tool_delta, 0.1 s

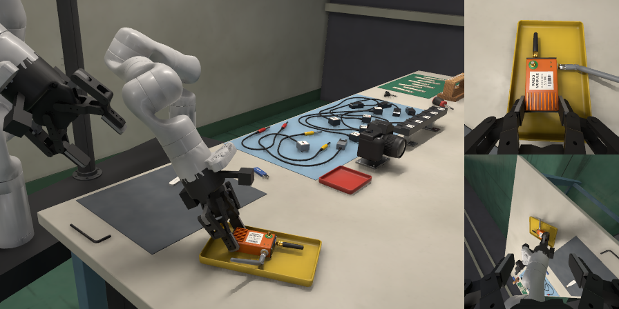R -194 261 625, 69 72 4, -72 68 15, 83. L 14 492 737, 49 86 -13, -27 1 -96, 49. Camera 520, 1 41 91, 100 -2 0

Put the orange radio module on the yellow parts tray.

R500500500500500500502 L500500500500500500511
